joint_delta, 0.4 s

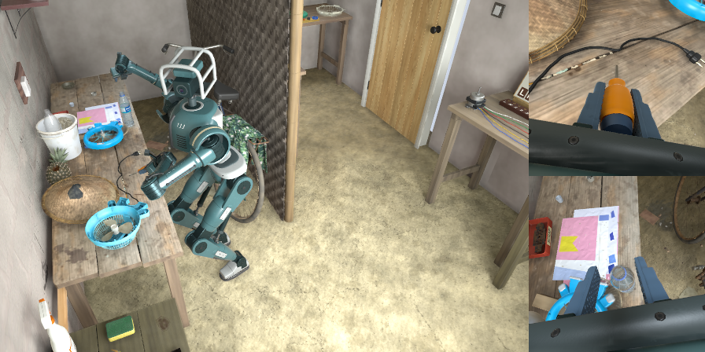R joints 117 114 -77 105 42 -111 -126, 179 -727 335, 0 -70 -72, -100 -1 1, 45. L joints 73 5 -113 125 3 -71 -90, 292 -149 71, 51 -67 -54, -79 -61 1, 30. Torso joints 265. Base. Camera 643 1626 1349, -41 -67 -62, -85 53 -1

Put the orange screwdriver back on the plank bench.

L492505489499489503504499
